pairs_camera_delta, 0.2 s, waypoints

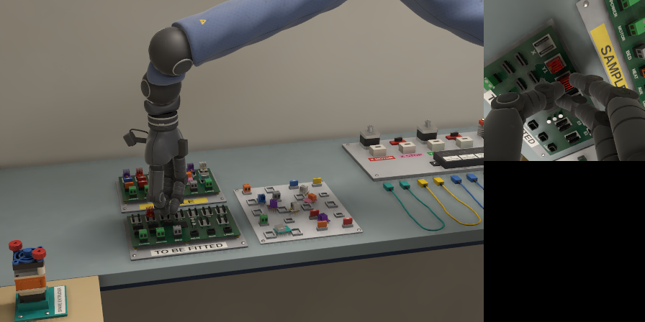R -156 92 1676, 0 91 41, 34 -39 85, 0, tips 0 -11 175, 15 15 178, -15 -3 173. Base. Camera 774, -1 -92 -39

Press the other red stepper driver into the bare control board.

position x=+2 y=+10 z=+4 rotation rx=+0.0 ry=+0.2 rz=-0.5 thumb thumb_x=+0 thumb_y=+28 thumb_z=-16 index index_x=+0 index_y=-30 index_z=-13 middle middle_x=+0 middle_y=-12 middle_z=-7 | base forward=+0 left=+0 turn_left=+0.0
